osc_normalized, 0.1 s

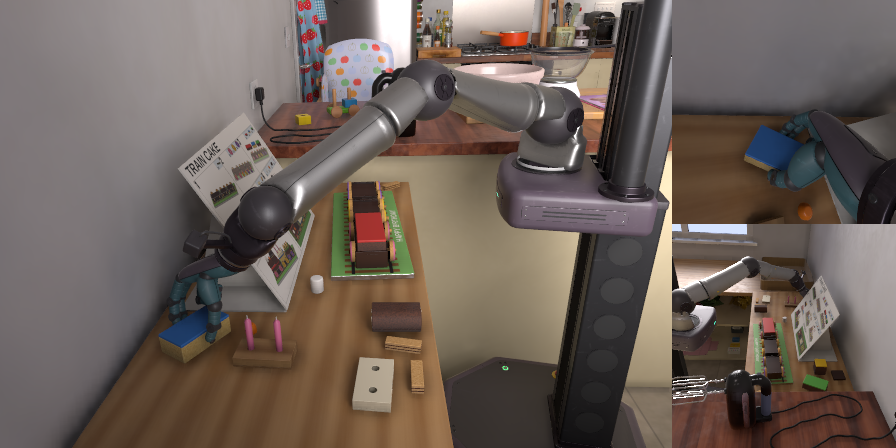R 617 537 27, 9 25 -96, 94 -34 0, 53, tips 15 12 124, 24 79 125, 6 80 125, -10 40 65, -21 39 58. Base. Camera 203 1124 494, 26 -88 -40, -96 -27 -4

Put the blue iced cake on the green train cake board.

[0.000, 0.000, 0.000, 0.000, 0.000, 0.000, 0.23, 0.000, 0.000, 0.000, 0.001, -0.007, 0.000, 0.000, 0.000, 0.000, 0.000, 0.000, -0.007, 0.000, 0.000, -0.008, 0.000, 0.000, 0.000]
